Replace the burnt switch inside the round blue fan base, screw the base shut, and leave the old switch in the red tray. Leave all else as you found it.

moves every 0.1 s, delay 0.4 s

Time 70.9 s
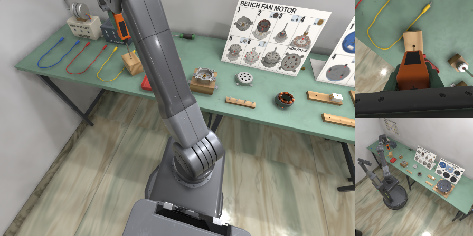C558 R440595430501600499584500555042e478527346

R500526499500499500500
R500531500
R501516499
R502509498
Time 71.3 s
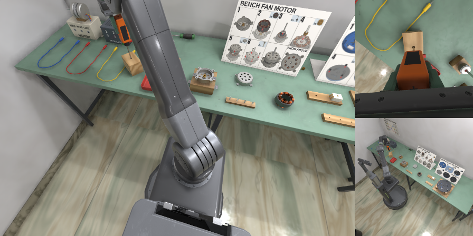C558 R440599430501600499584500555042e477527346

R501506498
R500503499
hold
hold
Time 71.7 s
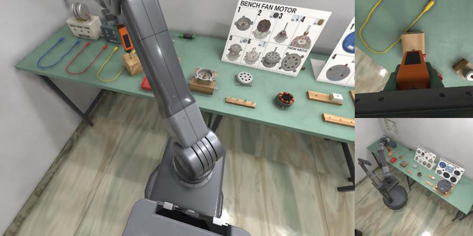C558 R440609430501600499583500555042e476529348

hold
R501498498500500500533
hold
hold
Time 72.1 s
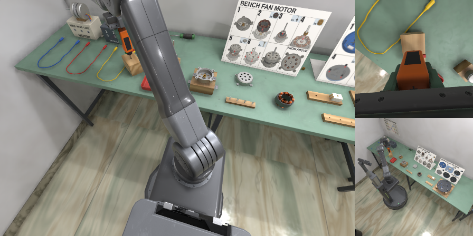C558 R440612430501600499583500556042e476529348

R501498499
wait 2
R501493499
R501480499
R500467499
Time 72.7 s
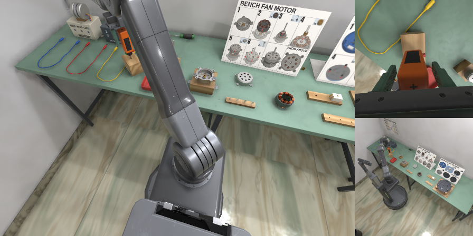C558 R440612430501600499583500556075e476529348

R500460499
R507460497501500500500
R519464494502500499500
R532473491504500498500
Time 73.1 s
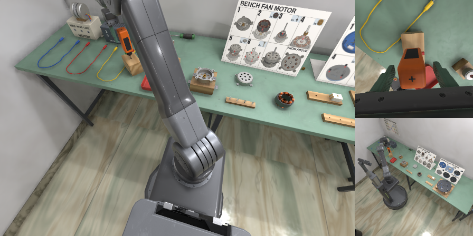C558 R440606430501600499583500555075e477528348

R544487488505500497500
R551496485506500497500
R553498484506500497500
R552497484506500497500
